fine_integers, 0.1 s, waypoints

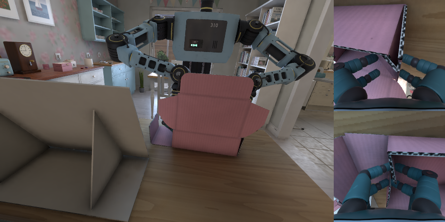R 440 -113 24, 21 -2 -98, 5 100 -1, 0, tips 18 3 124, 19 15 119, -19 7 117, -19 -7 116. L 474 85 46, 53 -33 -78, 23 94 -25, 38, tips 19 27 111, 19 -27 112, -19 -27 111, -19 27 111. Base. Camera 958 -128 323, -92 -4 -38, -7 100 5
44048,-11344,2403,736,29328,-158,0,1828,250,12359,1857,1525,11860,-1857,715,11710,-1857,-695,11610,47443,8544,4626,1938,25031,-4078,3789,1856,2672,11098,1857,-2737,11162,-1857,-2683,11112,-1857,2683,11108,0,0,0

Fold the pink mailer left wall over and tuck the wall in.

44045,-11374,2358,765,29376,9,0,1858,2012,10877,1857,-4,11170,-1857,-207,11149,-1857,166,11124,47380,8357,2285,2188,25002,-3390,3599,1857,2682,11052,1857,-2704,11158,-1857,-2647,11105,-1857,2581,11001,73,24,-9
